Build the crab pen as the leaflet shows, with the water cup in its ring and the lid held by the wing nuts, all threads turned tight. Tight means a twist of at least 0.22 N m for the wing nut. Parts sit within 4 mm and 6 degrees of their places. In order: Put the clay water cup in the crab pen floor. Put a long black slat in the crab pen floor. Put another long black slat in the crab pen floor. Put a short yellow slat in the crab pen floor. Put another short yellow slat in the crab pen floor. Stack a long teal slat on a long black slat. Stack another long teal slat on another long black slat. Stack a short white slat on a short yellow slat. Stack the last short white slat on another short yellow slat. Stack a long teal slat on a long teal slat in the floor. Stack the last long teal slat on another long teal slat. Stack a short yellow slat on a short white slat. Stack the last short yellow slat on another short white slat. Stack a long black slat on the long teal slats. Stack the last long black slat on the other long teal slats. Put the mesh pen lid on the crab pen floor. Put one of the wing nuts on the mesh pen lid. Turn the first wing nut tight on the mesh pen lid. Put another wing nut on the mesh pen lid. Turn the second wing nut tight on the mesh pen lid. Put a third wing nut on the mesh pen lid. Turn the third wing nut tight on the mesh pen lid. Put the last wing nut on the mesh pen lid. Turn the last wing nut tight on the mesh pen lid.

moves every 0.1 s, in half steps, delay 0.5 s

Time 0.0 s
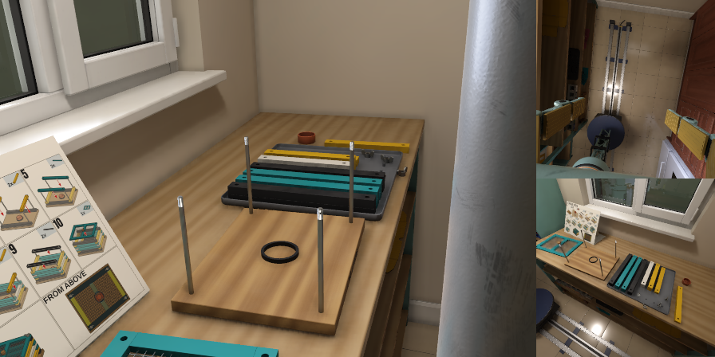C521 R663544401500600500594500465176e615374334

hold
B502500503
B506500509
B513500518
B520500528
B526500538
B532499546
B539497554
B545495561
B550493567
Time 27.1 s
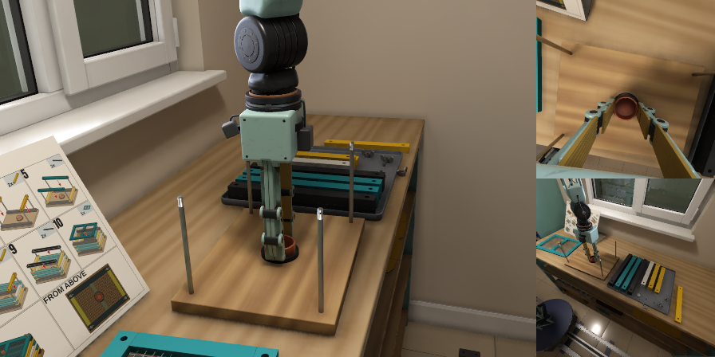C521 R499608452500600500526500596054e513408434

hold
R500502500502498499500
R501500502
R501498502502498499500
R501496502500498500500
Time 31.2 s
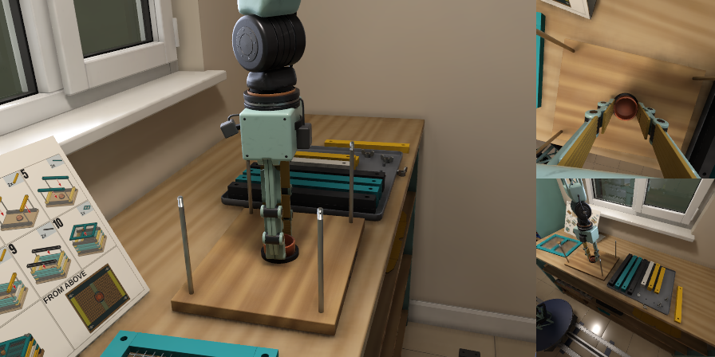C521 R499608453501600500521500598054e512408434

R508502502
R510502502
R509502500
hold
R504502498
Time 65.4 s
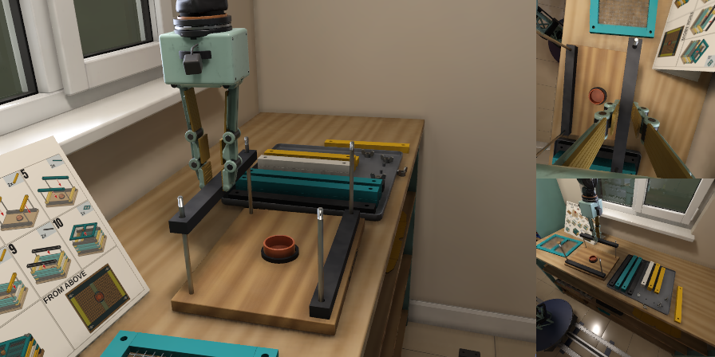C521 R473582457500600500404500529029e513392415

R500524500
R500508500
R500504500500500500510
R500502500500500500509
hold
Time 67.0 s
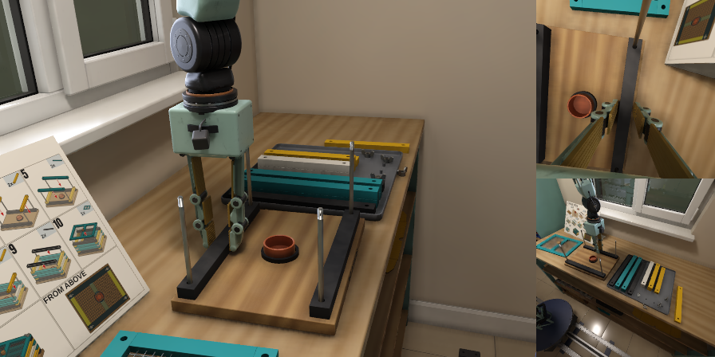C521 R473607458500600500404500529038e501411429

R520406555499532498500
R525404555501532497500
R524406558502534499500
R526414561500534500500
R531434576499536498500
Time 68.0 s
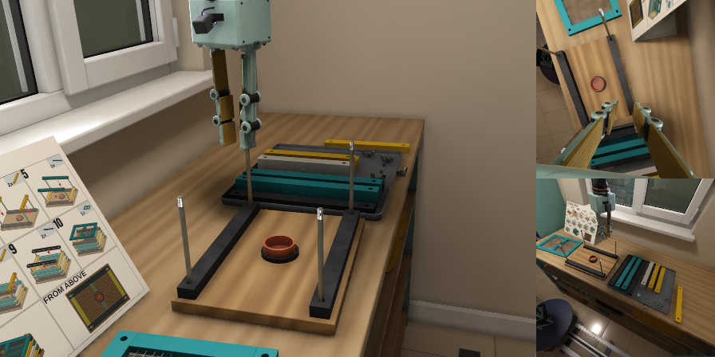C521 R483565480499600500427499569038e525389420

R544518604504534498500
R541532598504534498500
R540546597504534500500
R539556595504532500500
R537558591504532500500
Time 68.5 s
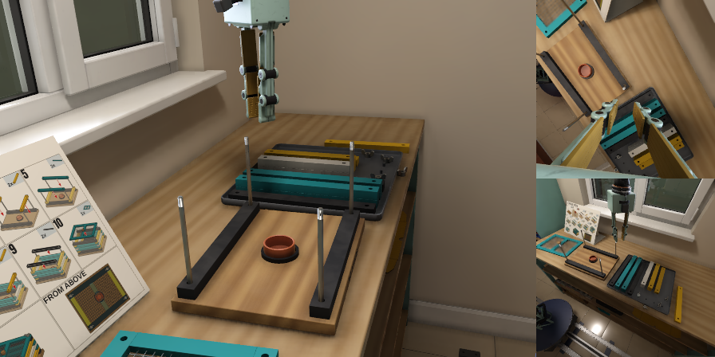C521 R494562506500600498452501588038e534394432

R537560591504532500500
R539558590504534500500
R540558592506534499500
R538560593506534499500
R537560591504532500500
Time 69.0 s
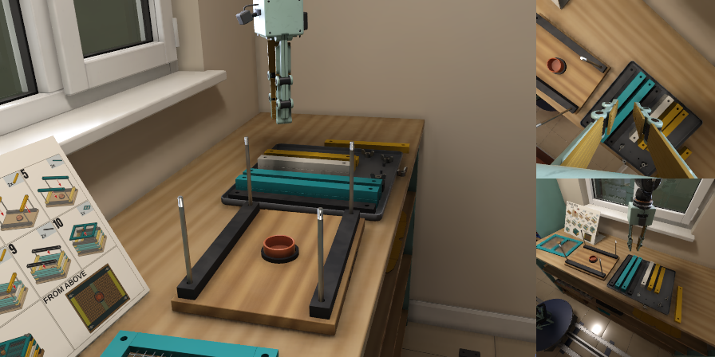C521 R505573534500600498484502599038e539411453

R537558591504532500500
R533556584504530500500
R527548567506524499500
R521538548506518499500
R509526525
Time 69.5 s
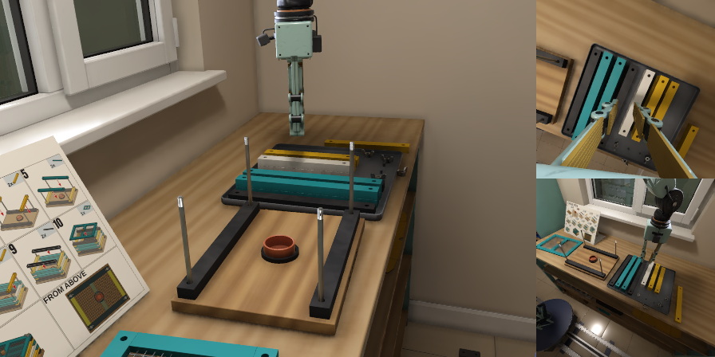C521 R515588558500600498515502599038e544432470

R503520510
R499512503
R500506500
hold
hold
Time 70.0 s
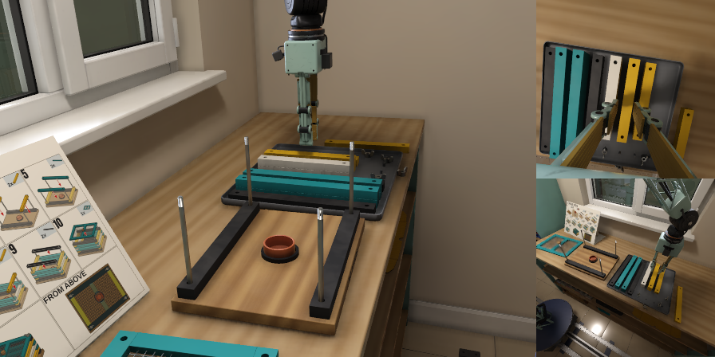C521 R522598573500600498533502594038e547448480

hold
hold
hold
R500510500500502500500
R500522500
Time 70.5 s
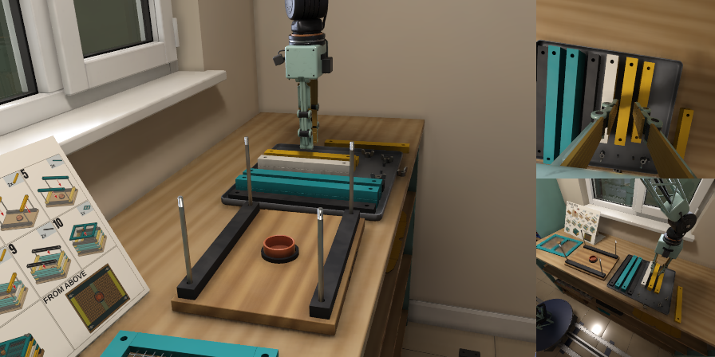C521 R522600574500600500533500594038e547448480

R500530500
R498530501
R498524501
R500518500
R500510500
R500506500
hold
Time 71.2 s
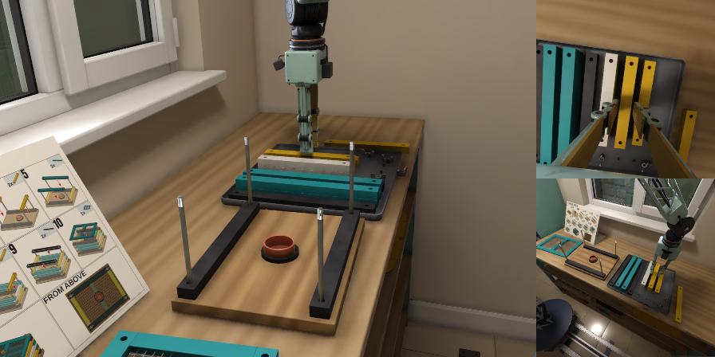C521 R522604574501600500534500594038e547451481

R500500500500500500474
hold
hold
hold
hold
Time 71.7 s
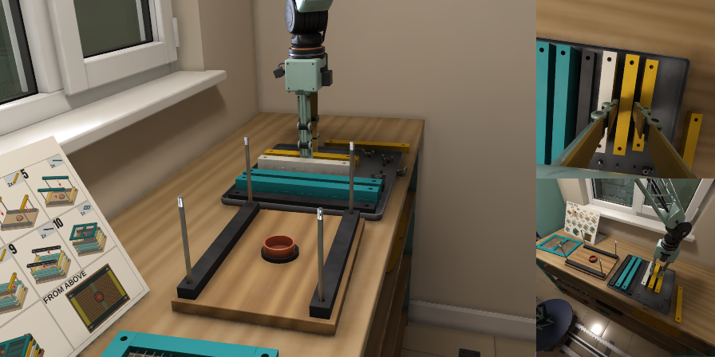C521 R521608574500600500534500594038e546453482

hold
hold
hold
R500486500
R501468497
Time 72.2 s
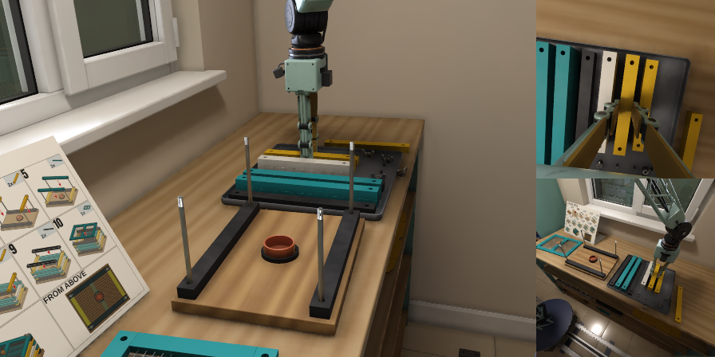C521 R521608574500600500534500594029e546453482

R497446481
R493438461
R485436433
R481442413
R479446400496498500500
R479446400
R479444400
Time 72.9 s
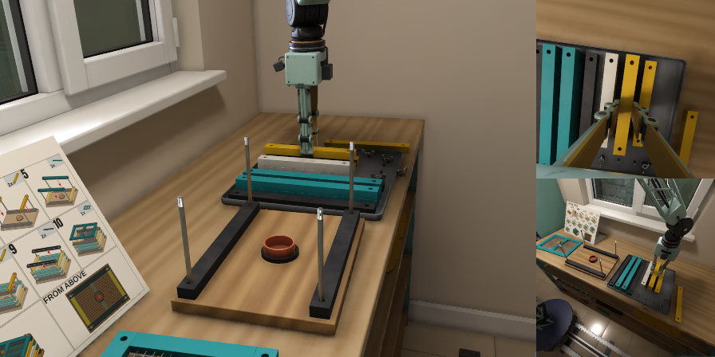C521 R521602572500600500534500594029e547448480

R479444400
R479444400495498498500
R478446399
R477446401
R479446400
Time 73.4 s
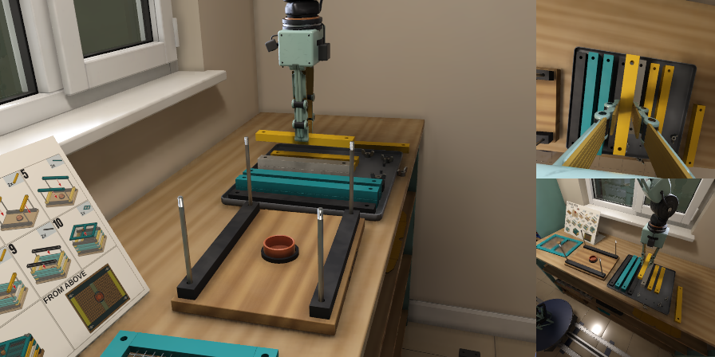C521 R516586548499600502533498594029e544419461

R478450399
R477454397496498500500
R478458394
R477462392
R477470392
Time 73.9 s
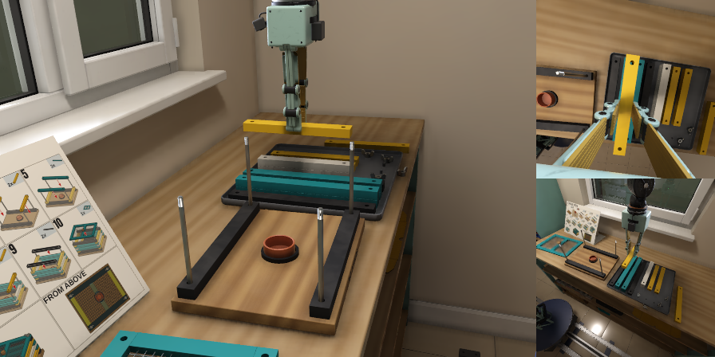C521 R511573524500600502533498594029e542403446

R476476391493498499500
R475484389
R475490389
R474496387
R476500386496498500500
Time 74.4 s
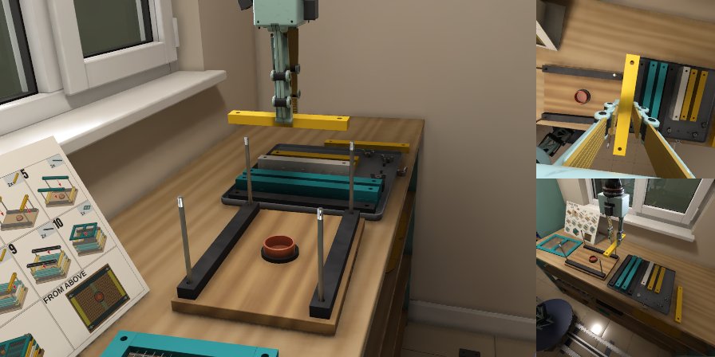C521 R505561496500600503532497595029e541387426

R476500386
R476500386
R474500387
R474502387
R475502389496498500500
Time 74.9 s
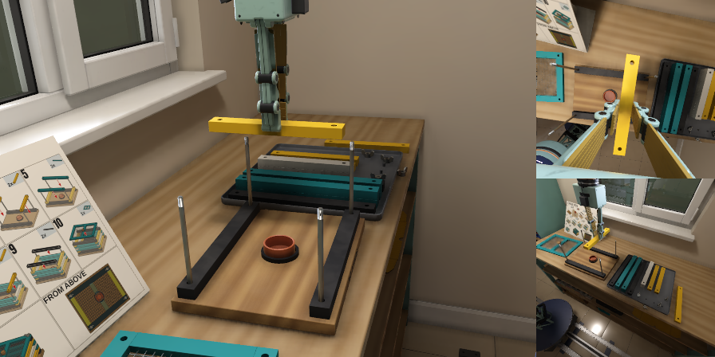C521 R499557467500600502531498595029e538377408

R478504394
R481508413
R486516435
R490526464
R495532487
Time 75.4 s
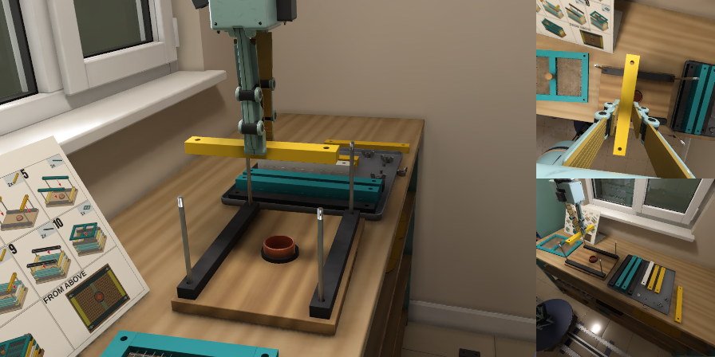C521 R493557437500600502531498595029e534371392

R497526499
R498514501
R500506500
hold
hold
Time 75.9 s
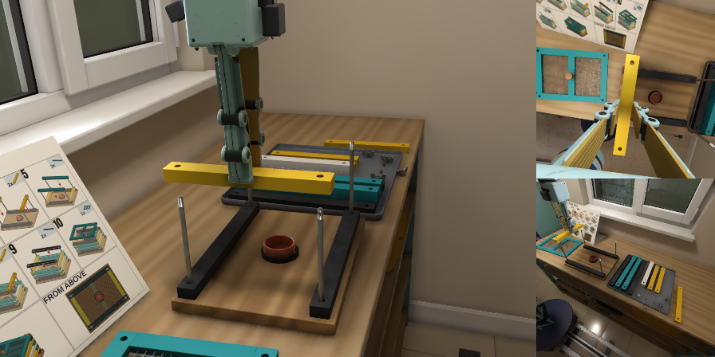C521 R488560417501600502530498596029e529370383

hold
hold
hold
hold
R500502500
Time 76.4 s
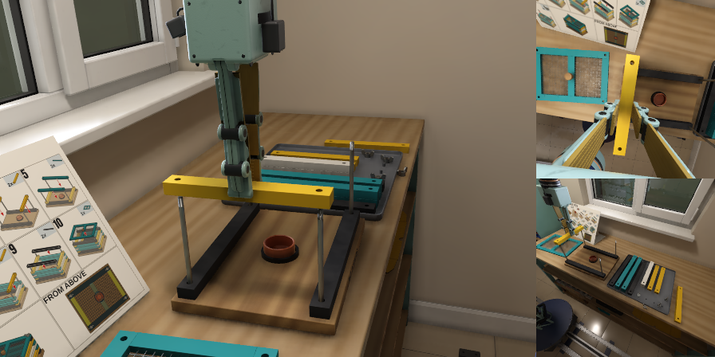C521 R488564417500600500530500595029e526372386

R502506499500498500500
R502510499
R502512499
R502512499
R502510499504500503500
R503510496506500503500
R503510496507500505500
R501510497
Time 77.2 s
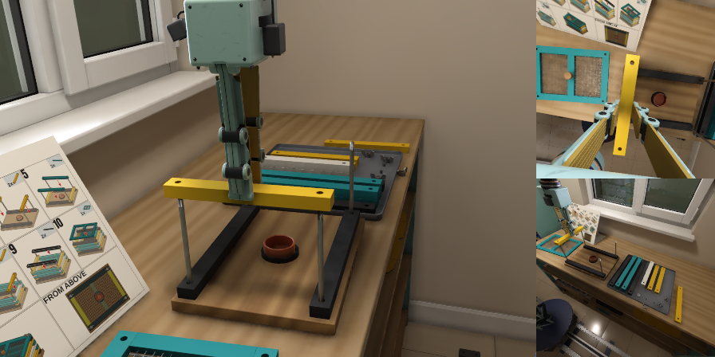C521 R488565417500600500529500596029e525373386

R500510500501500502500
R500510500
R500510500
R500508500499500498500
R499506503495500496500
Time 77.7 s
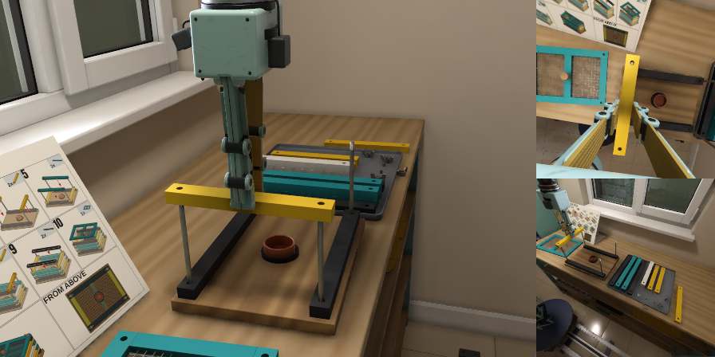C521 R489568416498600504529497596029e523373387

R497506504493500495500
R499504503495500498500
hold
hold
R500502500
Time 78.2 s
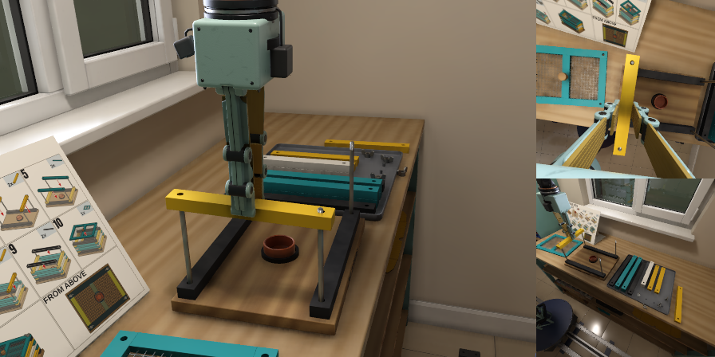C521 R489571416498600503529497596029e521376389

R500514500
R500528500
R500554500
R500578500
R498596501500500500500
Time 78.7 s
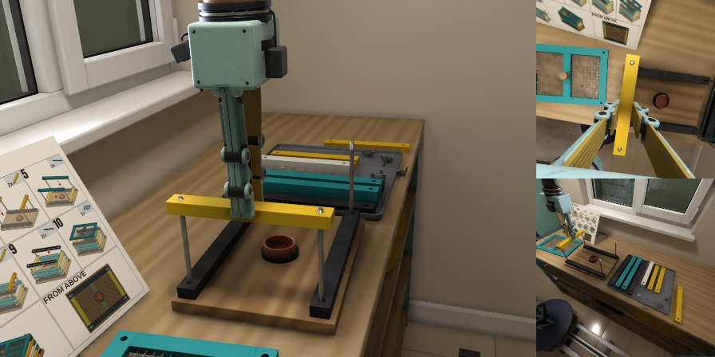C521 R488572417499600501529500596029e520376391

R500596500
R502580499
R502560499
R502534499
R500518500
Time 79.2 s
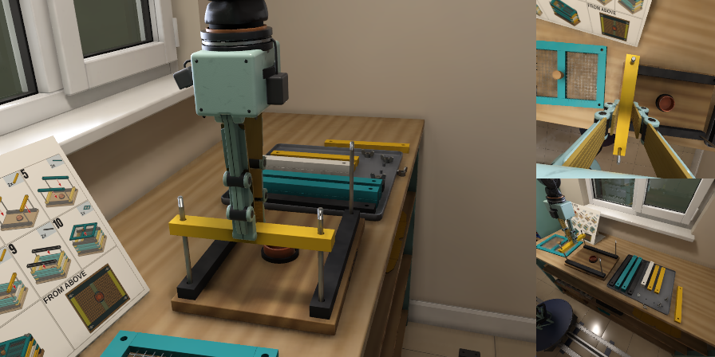C521 R488583417500600500529500596029e511384398

hold
R500502500500500500510
R500502500500500500509
hold
hold
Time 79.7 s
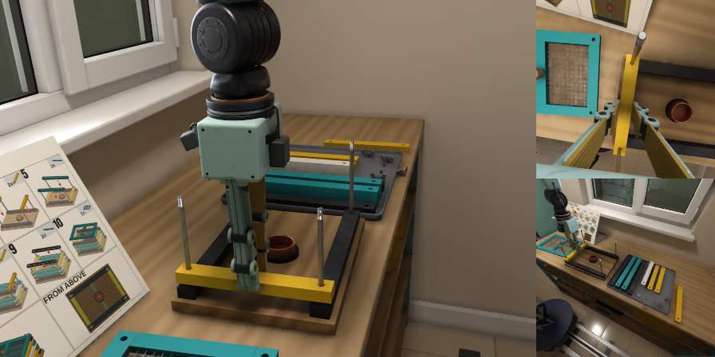C521 R488602417500600500529500596029e497401410

hold
hold
hold
hold
R500486500
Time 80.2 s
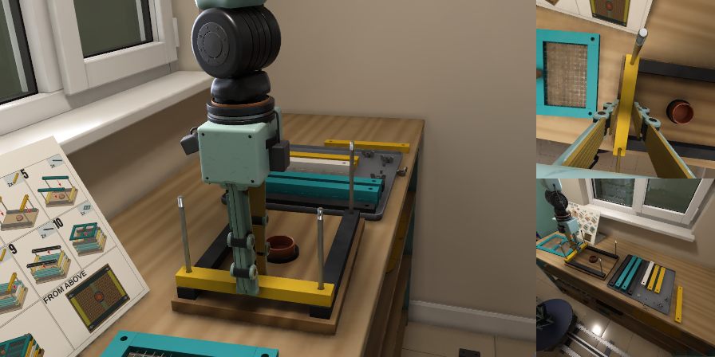C521 R488603417500600500529500596038e496401410

R501472502500500500496
R505470518
R508480541
R514492569
R518496590
R521500604
R523500608502502499500
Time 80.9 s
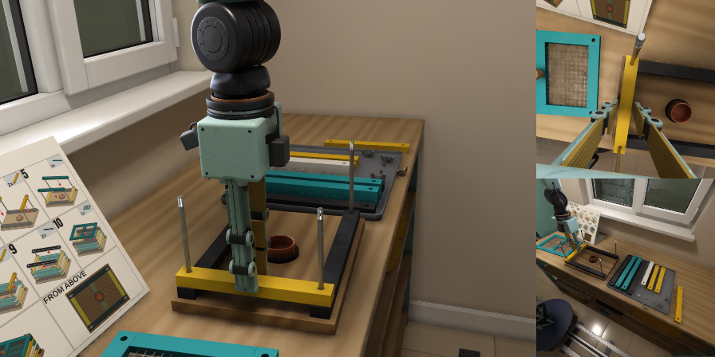C521 R488600417500600500529500596038e498398409

R525500611
R525502611
R523504612
R525504611504502500500
R525502611
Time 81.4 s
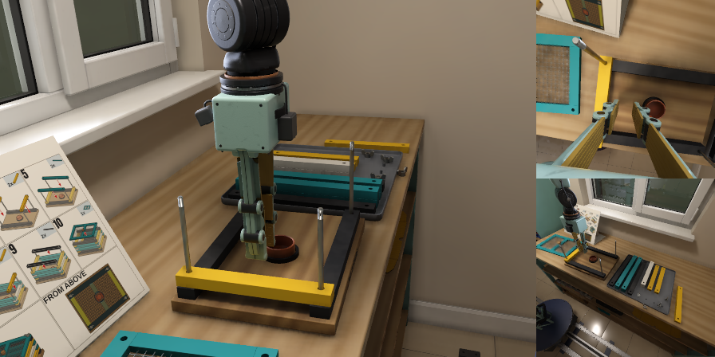C521 R492598435500600499529501596034e509397419

R525504611
R522504610
R522506610504502498500
R524506609
R525506611
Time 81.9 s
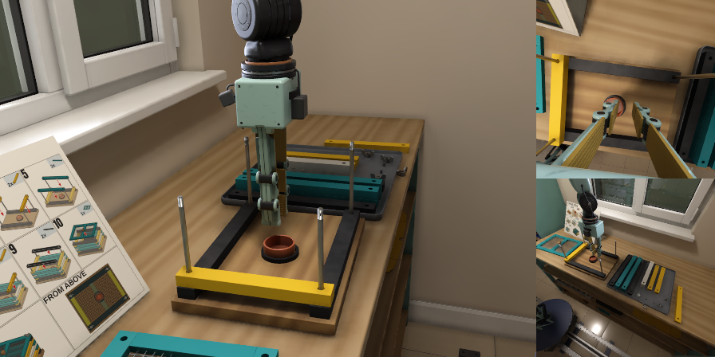C521 R498598464499600498530502595034e521402433

R525506611
R522506610
R522508610506502499500
R522506610
R522506610
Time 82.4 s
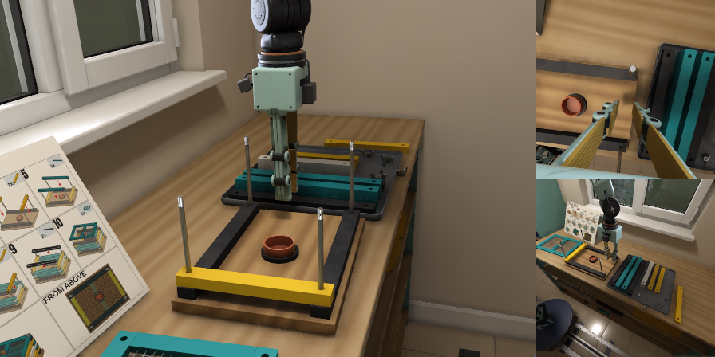C521 R505599496500600498531502595034e531411449

R522506610504502500500
R522508610
R522506610
R524508609
R524506609
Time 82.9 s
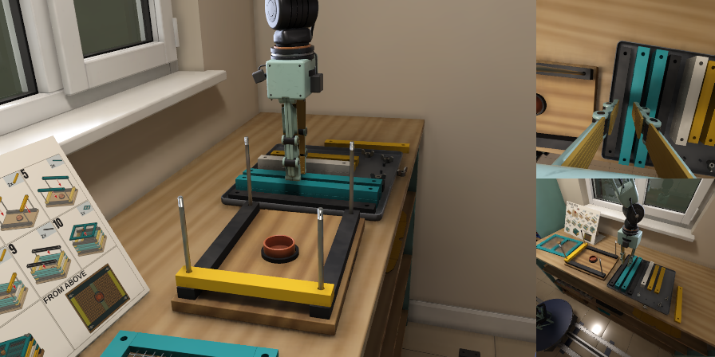C521 R511600522500600498532502595034e537420459

R522508606
R518508597
R514508574506502499500
R508510550
R502512526
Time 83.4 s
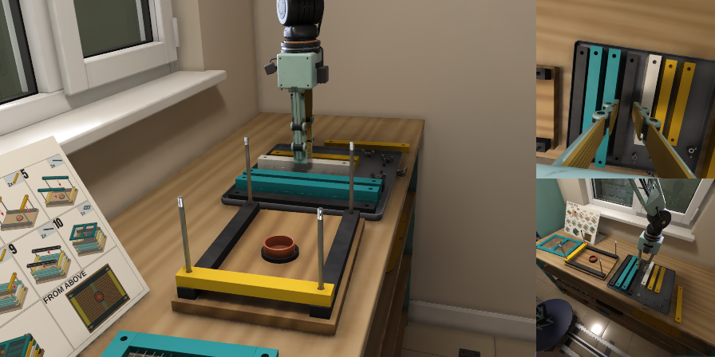C521 R517601551500600497533502594034e543435472

R500516509
R500510500
R500504500
hold
R498500501
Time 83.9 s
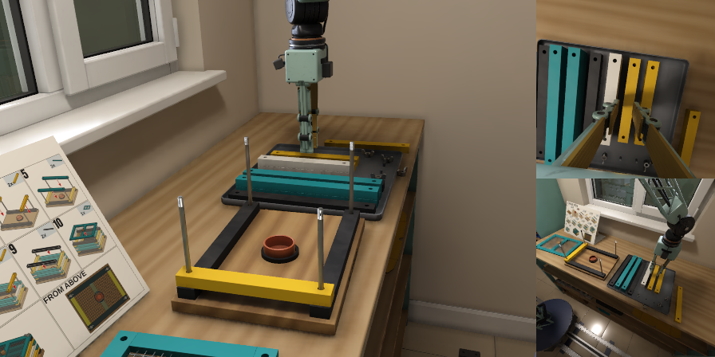C521 R522603573500600498533502594034e547450481

hold
hold
hold
R500510500500500500478
R499520498
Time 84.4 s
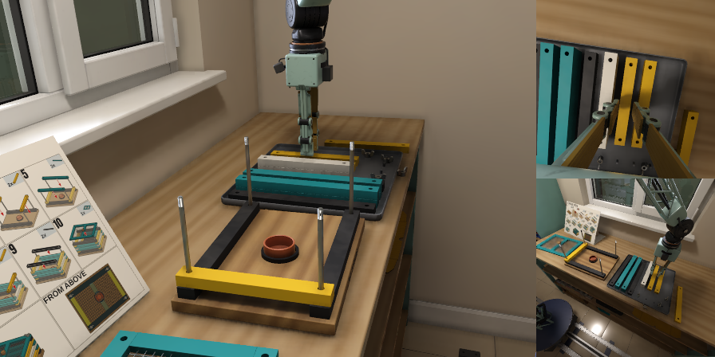C521 R522605574500600500533500594034e547452481

R499526498
R499524498
R500518500
R500514500
R501506502
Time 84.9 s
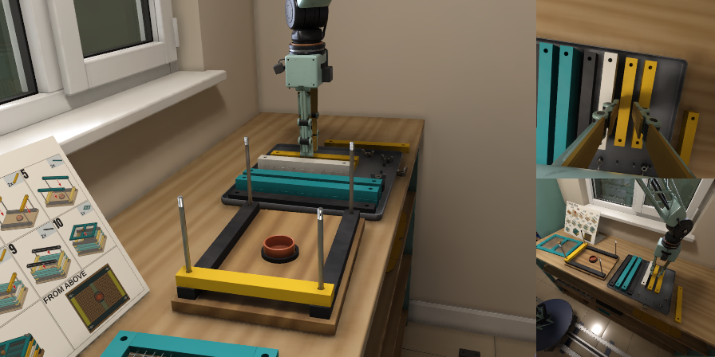C521 R522606574500600500533500594034e547452481

R502504504
R501506506
R502506508
R504506507
R502504504500502500500
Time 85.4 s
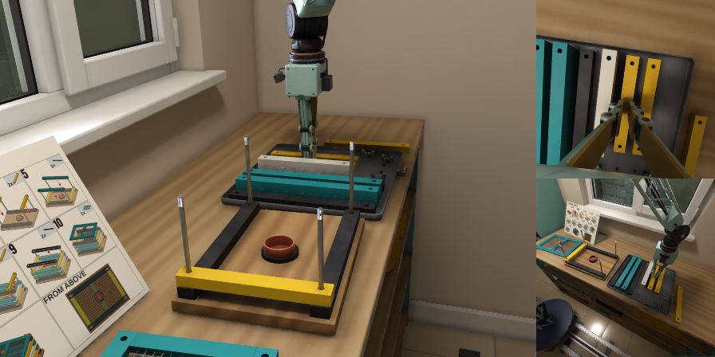C521 R521611574500600500533500594012e546455483

R502496499
R500486500500500500521
R500474500
R500472500
R501480497
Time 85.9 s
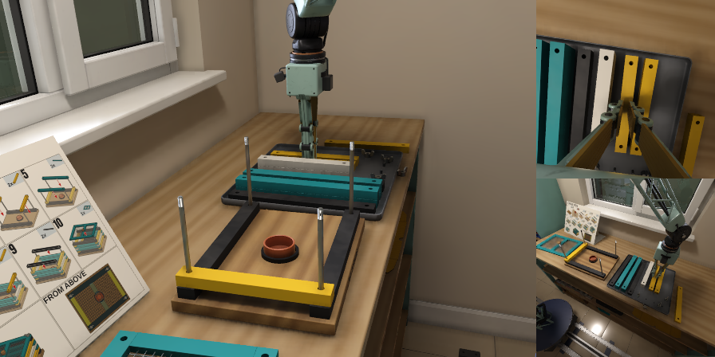C521 R522611575500600500534500594012e547457483

R501490497
R500496500
hold
R498498501
hold
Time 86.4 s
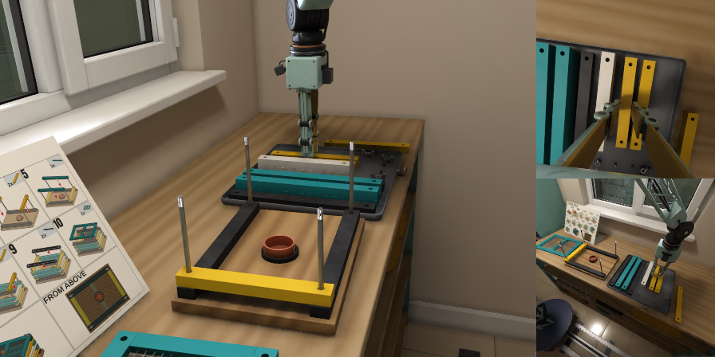C521 R522606575500600500534500594033e547453482

hold
hold
hold
R502486499
R504474503500500500503
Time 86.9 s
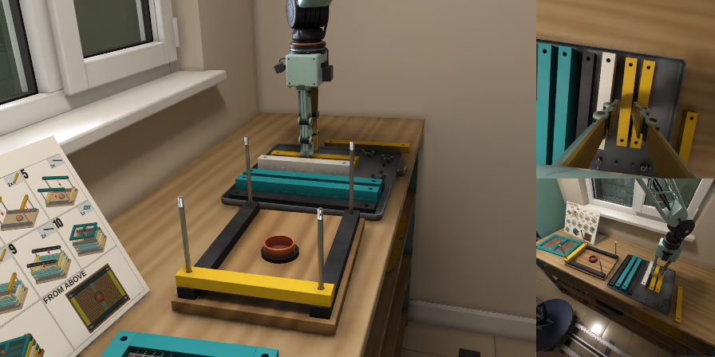C521 R522605575500600500534500594033e547452482

R516470514
R535480527
R557494544
R574500558500498500500
R586506568
R589510570
R589510570503498501500
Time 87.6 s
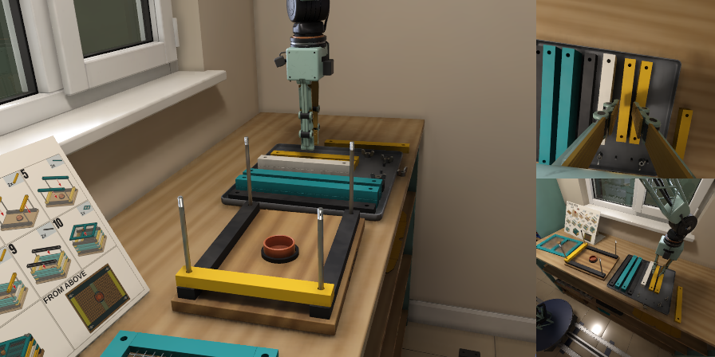C521 R523601576500600500534500594033e548450481

R587514570
R586512568
R581514563
R563512550502498499500
R544512536
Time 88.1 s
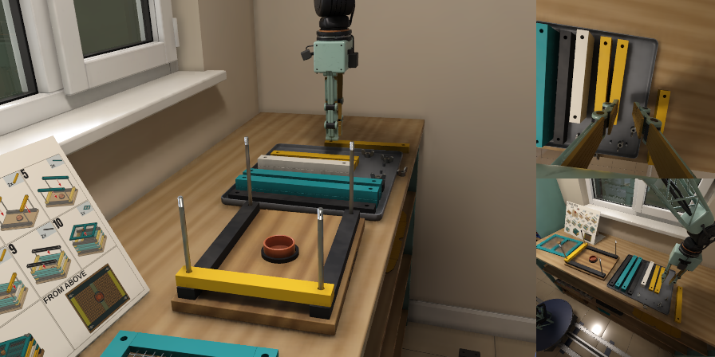C521 R542600591500600499533501594036e560462488

R519516519504500498500
R506516508
R501512502
hold
hold
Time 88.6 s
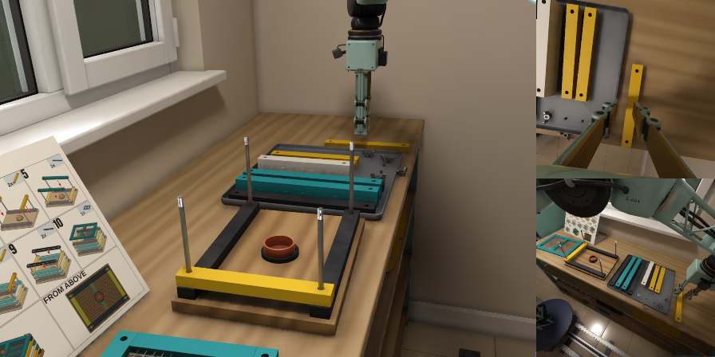C521 R563603607499600498531502595036e573483496

hold
R500502500
hold
hold
hold
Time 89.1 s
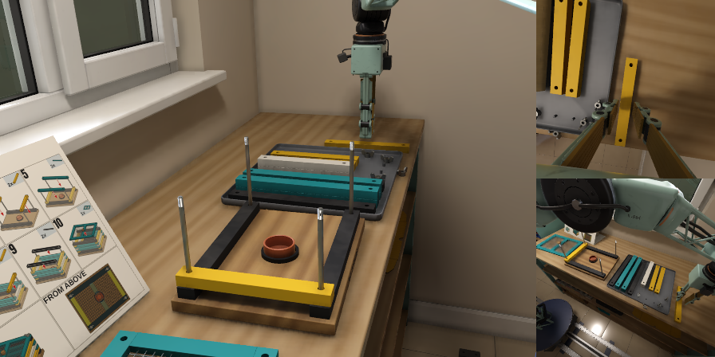C521 R566606610500600500531500595036e575488497

R500508500
R502520499
R502530499
R500530500
R500524500
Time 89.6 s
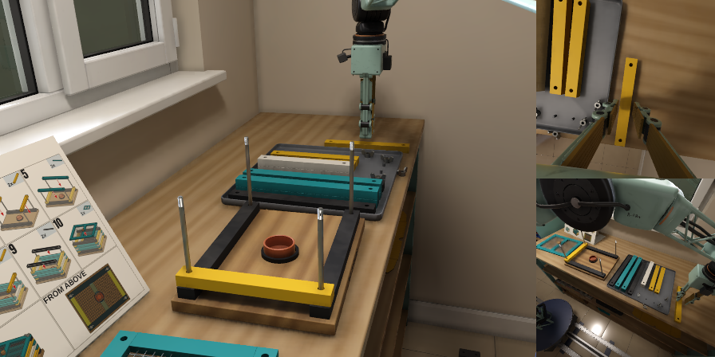C521 R566606610500600500531500595036e575488497

R500518500
R500510500
hold
R500502500
R500500500500500500476
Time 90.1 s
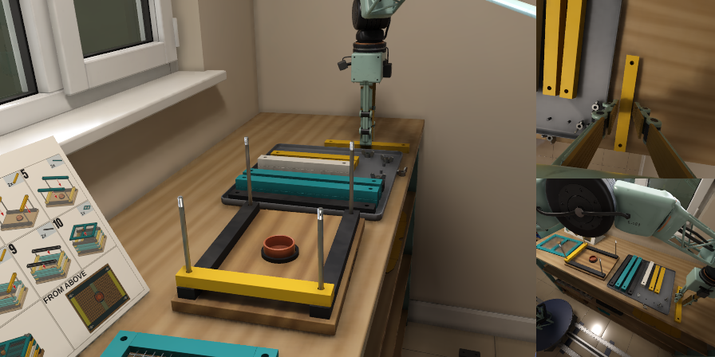C521 R566613609500600500531500595036e575492497

hold
R500500500
hold
hold
hold
hold
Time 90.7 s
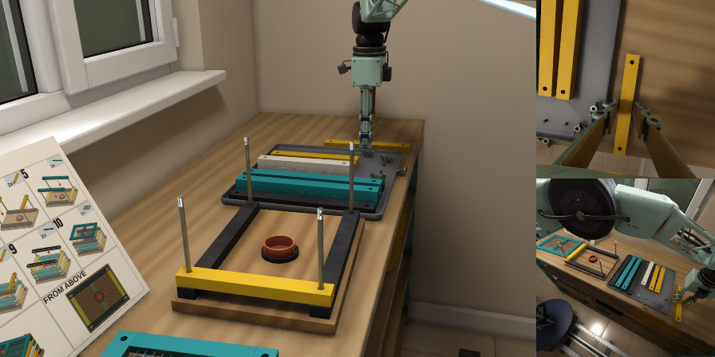C521 R566614609500600500531500595036e575493497

hold
R500486500
R500466500
R496434493
R492416481
R482420457
R471440436
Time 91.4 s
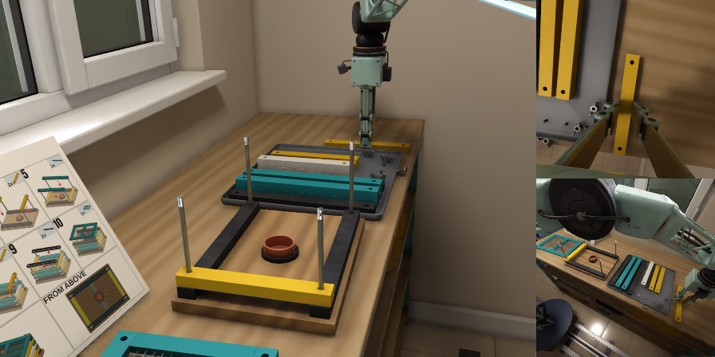C521 R566614609500600500531500595029e575493497

R462452420
R458450412
R457448405496498500500
R456450404
R454450404
